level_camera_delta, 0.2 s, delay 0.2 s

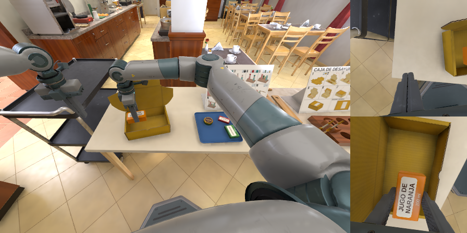R -213 487 441, 1 100 0, 24 0 -97, 56. L -431 409 378, 0 100 0, 97 0 23, 0. Base. Head -15 48. Camera 607, 0 74 67, 100 0 0

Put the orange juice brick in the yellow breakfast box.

R501543500500500500495 L500500500500500500505 E501500
